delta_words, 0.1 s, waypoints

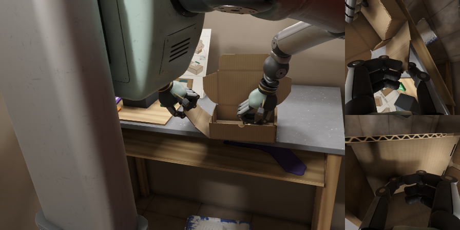R 228 577 1016, -24 95 19, -93 -28 23, 0, tips 0 1 143, 23 11 109, 0 12 109, -23 11 108. L -1 513 1031, 39 84 38, -77 52 -37, 0, tips 0 2 145, 23 -11 108, 0 -11 109, -23 -11 108. Base. Camera 594, -4 45 89, 100 9 0

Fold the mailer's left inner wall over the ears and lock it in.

R right 3 down 15 near 4 tipnear 1 tipright 1 open 25t500468510i500500500m500499499r500500500 L right 30 up 24 away 4 tipnear 1 cw 8 tipleft 2t500497499i500500500m500499500r500501500 B500501500
